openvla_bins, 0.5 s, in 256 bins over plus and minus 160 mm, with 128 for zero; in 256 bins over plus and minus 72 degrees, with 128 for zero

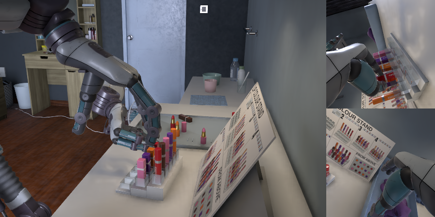R -88 38 587, 0 96 29, 97 7 -22, 119, tips 21 -14 152, 30 130 154, 6 130 155. L -34 105 925, 90 38 -19, 30 -23 93, 5, tips 22 -39 153, 24 -73 155, 9 -56 79. Base. Camera 462, 0 -96 -30

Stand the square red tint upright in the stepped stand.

128 128 128 128 128 128 255 128 128 128 128 128 128 128 128 128 128 128 128 128 128 128 17 127 134 129 128 122 129 128 128 128 128 128 128
